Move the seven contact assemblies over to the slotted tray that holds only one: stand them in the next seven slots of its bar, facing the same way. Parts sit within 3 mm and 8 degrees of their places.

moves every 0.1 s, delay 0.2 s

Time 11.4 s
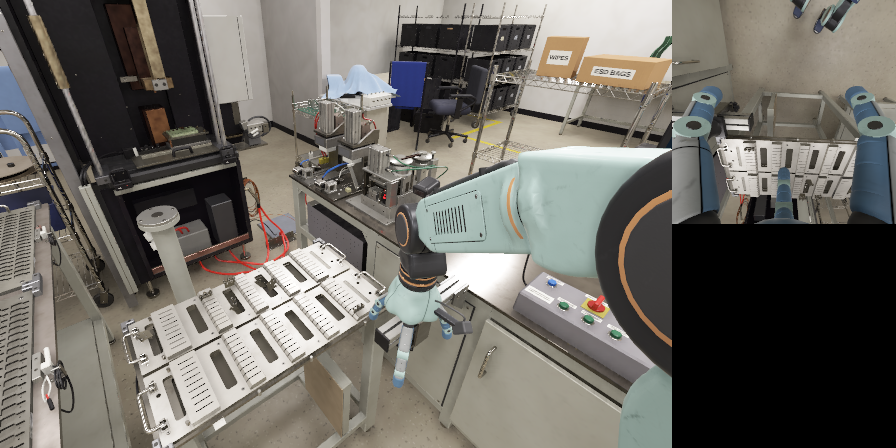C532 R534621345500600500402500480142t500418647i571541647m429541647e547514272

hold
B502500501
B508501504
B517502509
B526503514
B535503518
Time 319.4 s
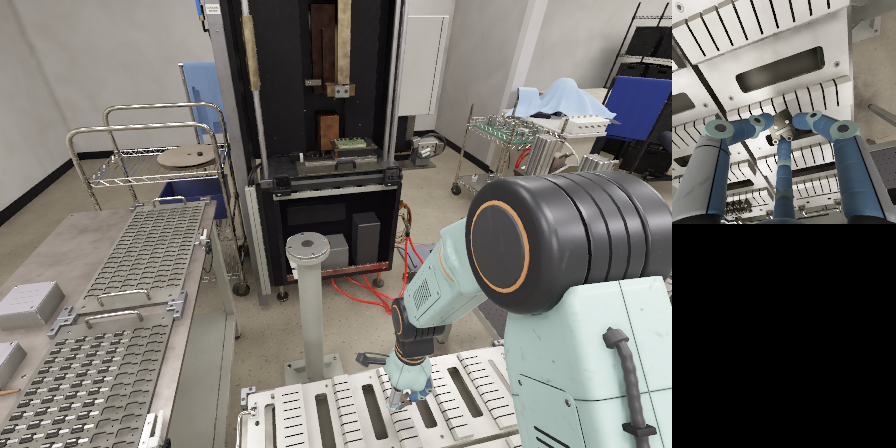C532 R538668345501600501565499576028t500478646i518510645m480512646e544532300

R502517500499507500500m503497499
R501511500t500502499i498500499m502498499
R500505500t500501500i499500500m501499500
R500502500t500499500i502501501m499501500
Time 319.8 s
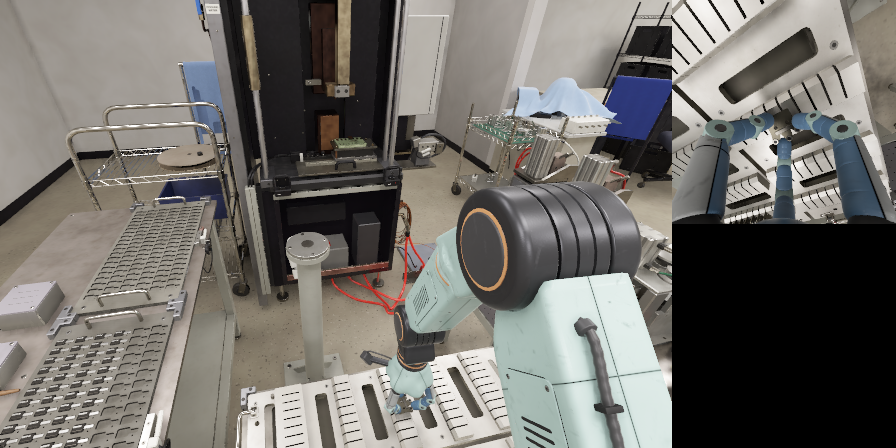C532 R539674346501600500574500567027t500478645i517509644m480512646e544537304

Rt500496500i504503501m498502500
Rm498502500
Rt500497500
R500499499
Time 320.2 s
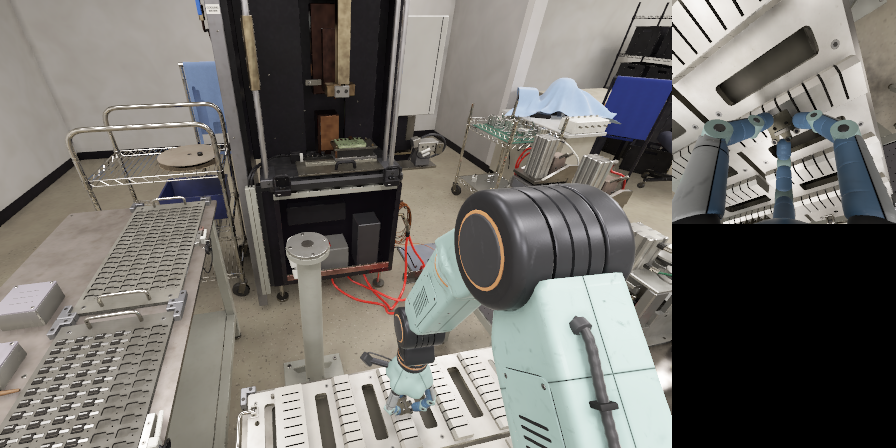C532 R539675346501600500574500567033t500476645i520511645m478513646e544537305

R500494500
R500489500t500503501i498499501m505497500
R501488501498495502500t500507501i496498501m507496500
R502490501496488503500t500501500i497499499m504497498
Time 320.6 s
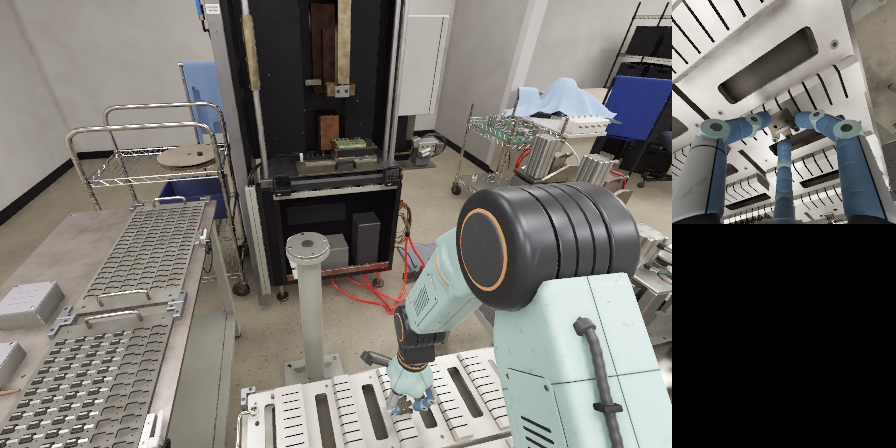C532 R539672346501600500574500567034t500475646i520511646m478513647e544535303

R504494501494482505500t500502501i497499501m503498500
R505497502493477507500t500504500i497498500m504497500
R506499502494474510500t500504500i498499501m502499501
R507500502495472514500t500503500i499499500m501499500
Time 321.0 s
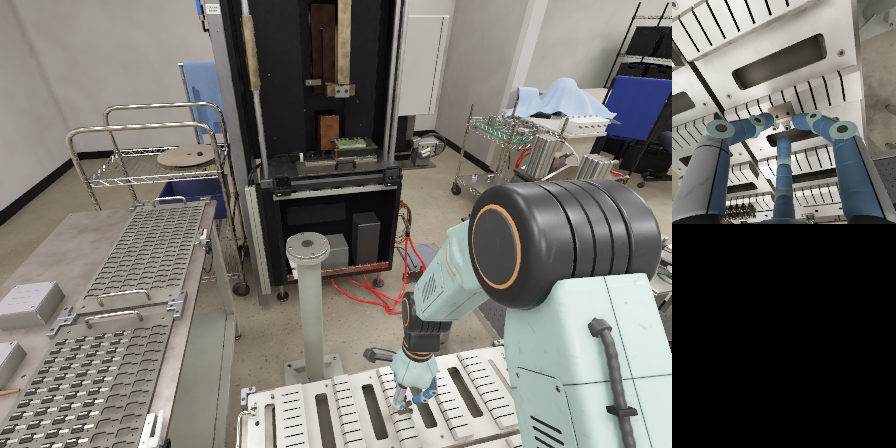C532 R540669346495599491554510584024t500479647i517510646m483510646e547535304

R507500502497471516500t500503499i495497498m504498498
R507500501500471518500t500502500i498499500m501499500
R507500501503471520500t500502499i496498499m504498499
R508501501506471521500t500504499i495497498m506497498
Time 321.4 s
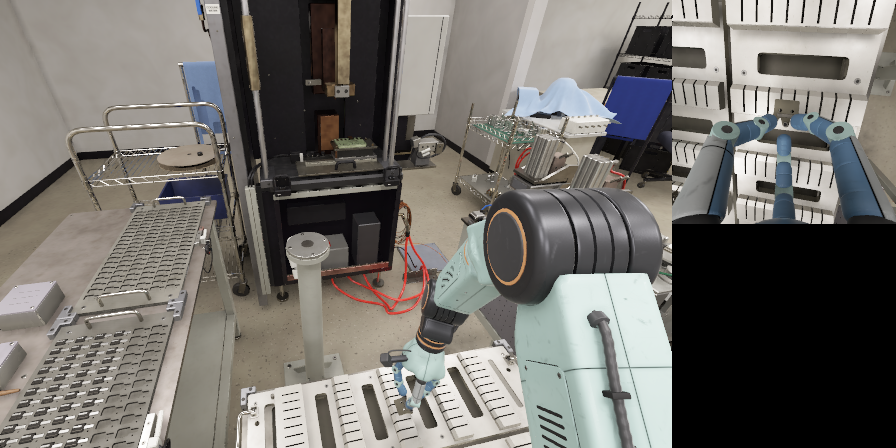C532 R543669347478596481511522597016t500484646i513508646m486508646e553539308

R508501501510473522500t500501500i499499500m501499500
R507502500512475522500t500504499i496498498m504498498
R506502501514478519500t500498501i504502502m496502502
R505503500515481517500
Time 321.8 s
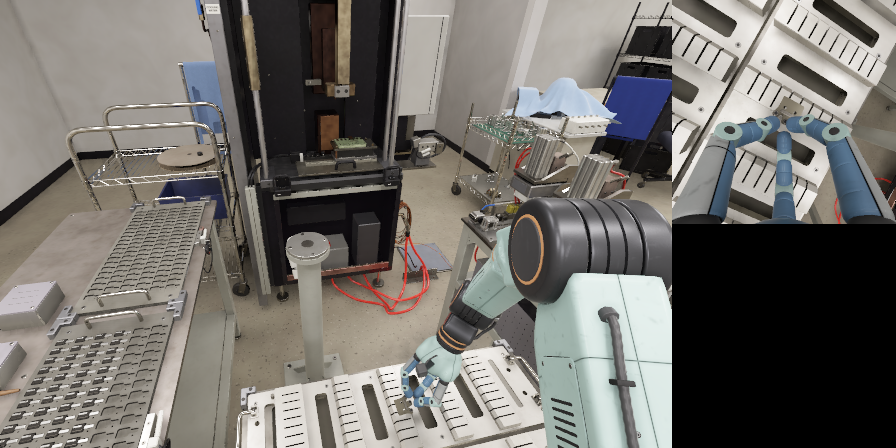C532 R545669347454587480462501592009t500487645i510506645m490506645e562544311

R504502500514485513500
R504502500512488511500i502501501
R503503500510492509500
R502503500507494506500
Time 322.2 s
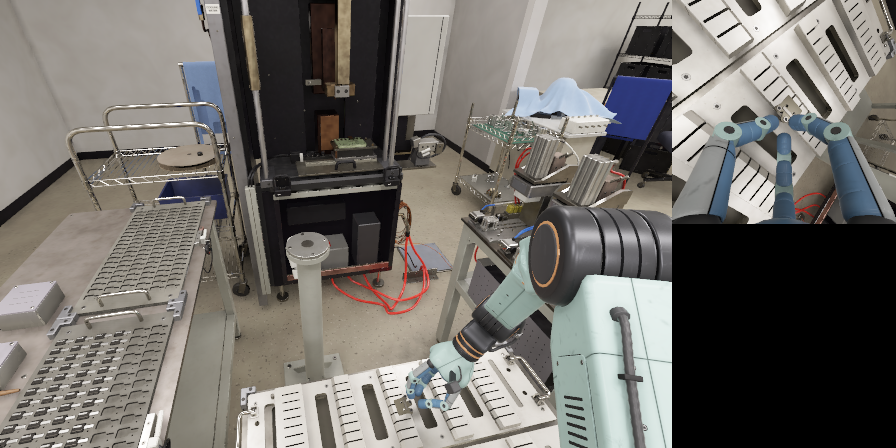C532 R547670347443581485446478581016t500484646i514508647m486508647e568547312

R501502499504497503500
R500501500
hold
hold
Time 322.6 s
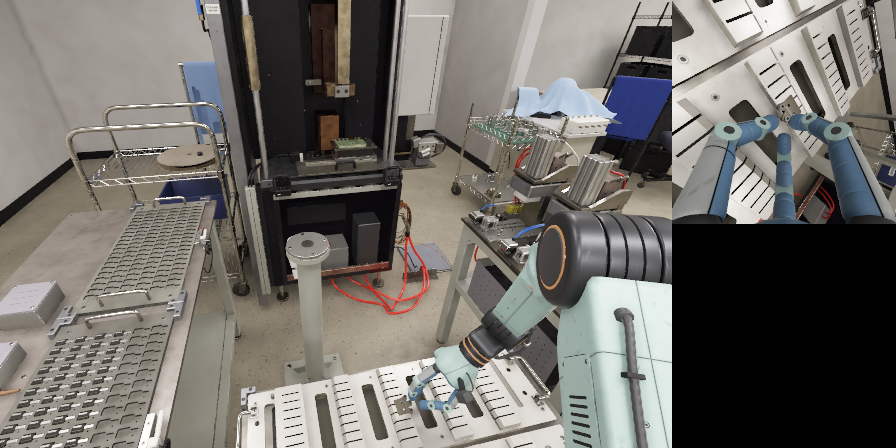C532 R547670347439578487444469577016t500484646i514508647m486508647e570548313

R497504500501499500500
R494507499501498501500
R493508499501498501500
R494508499
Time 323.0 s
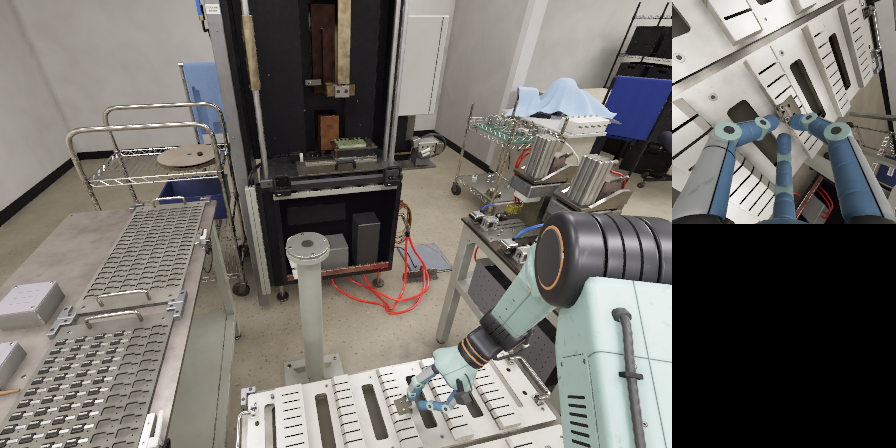C532 R546672347439578487443468576016t500484646i514508647m486508647e570549314

R495507499
R496505499
hold
hold
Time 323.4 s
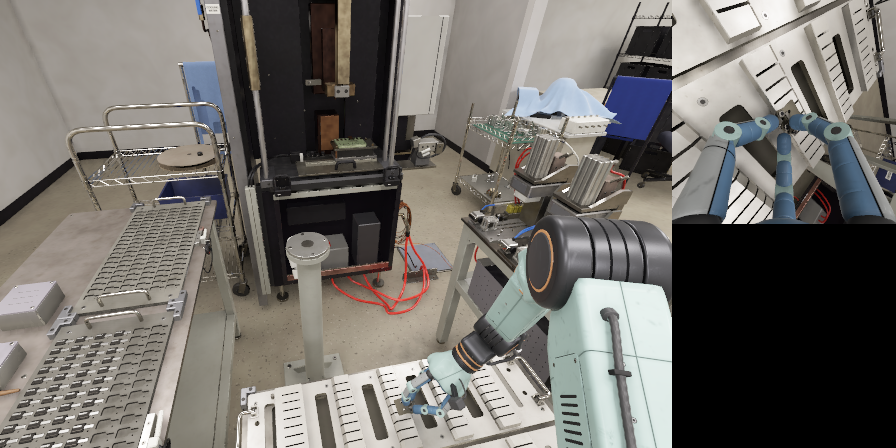C532 R543675347439578487442467575016t500484646i514508647m486508647e569551315

R500500500t500504500i495498500m504497500
hold
Rt500504500i495497500m505497500
Rt500505500i500500499m505498500
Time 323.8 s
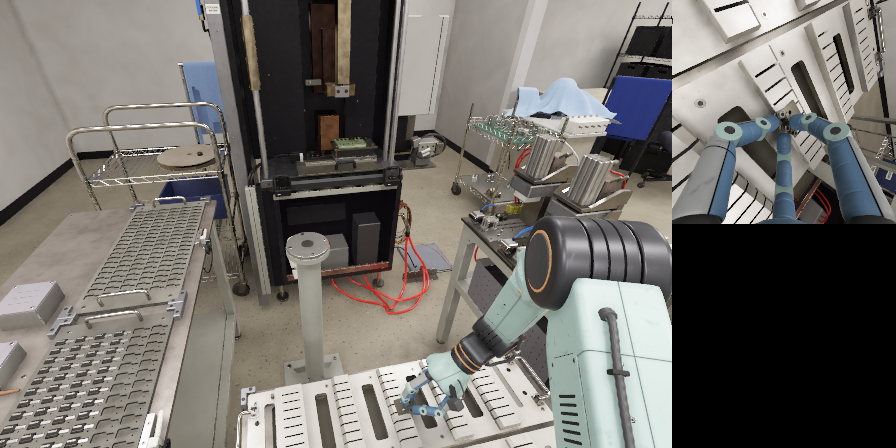C532 R543675347439578487443467575012t500487646i512507647m488506647e569551315

Rt500503500m505498500
Rt500499500m506498500
Rt500502498i494496497m505498497
Rt500506497i489494496m508497495
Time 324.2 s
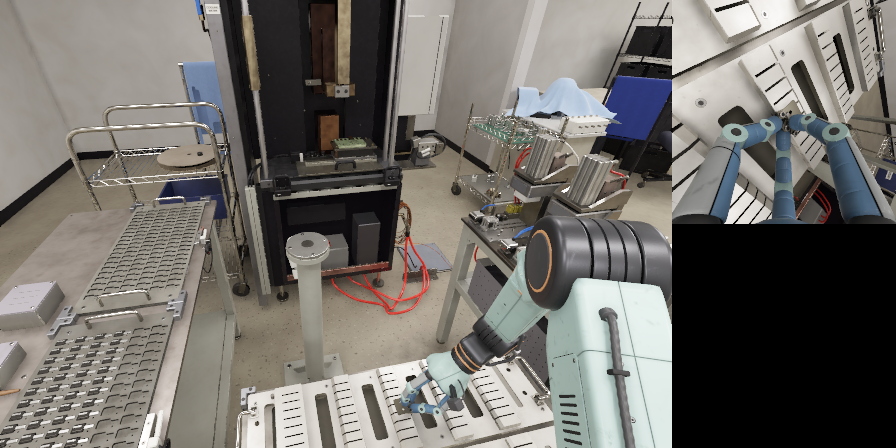C532 R543675347439578487443467575009t500488647i513508647m490504648e569551315

Ri490494496
R499498500i492496497m506498496
R500496500t500504498i494496497m505499497
R500493500
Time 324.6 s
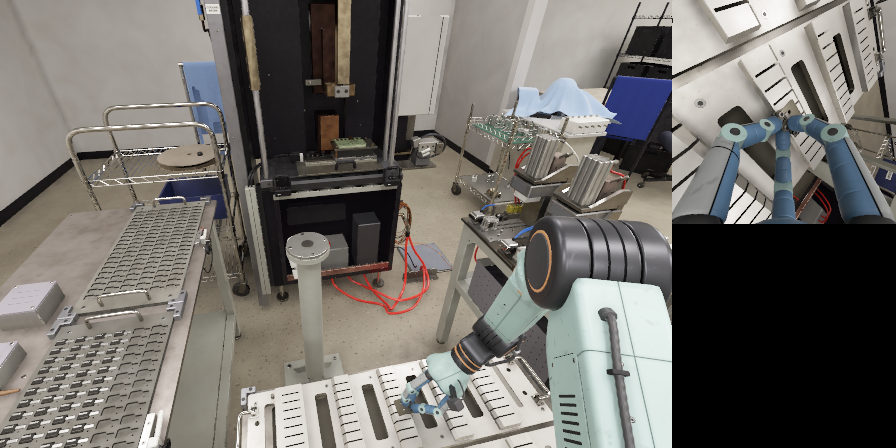C532 R543675347439578487443467575007t500489647i512507647m491504647e569551315

R500490500t500504498i494495497
R500489500
R500491500
R500495500
